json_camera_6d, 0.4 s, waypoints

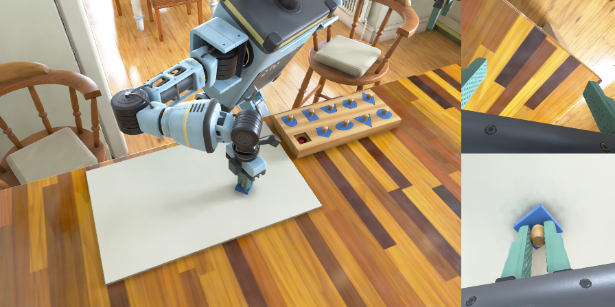R 39 81 1023, 0 67 74, 62 58 -53, 15. L 705 -461 1234, 0 67 74, 68 -54 49, 110. Base. Camera 853, 0 -67 -74
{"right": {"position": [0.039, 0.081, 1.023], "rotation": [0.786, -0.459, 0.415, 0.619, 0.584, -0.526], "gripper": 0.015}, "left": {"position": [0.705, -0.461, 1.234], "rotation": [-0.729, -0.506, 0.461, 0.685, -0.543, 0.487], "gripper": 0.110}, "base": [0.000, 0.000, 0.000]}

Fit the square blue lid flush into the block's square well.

{"right": {"position": [0.059, 0.031, 0.995], "rotation": [0.847, -0.396, 0.356, 0.532, 0.628, -0.568], "gripper": 0.008}, "left": {"position": [0.705, -0.461, 1.234], "rotation": [-0.729, -0.506, 0.461, 0.685, -0.543, 0.487], "gripper": 0.110}, "base": [0.000, 0.000, 0.000]}
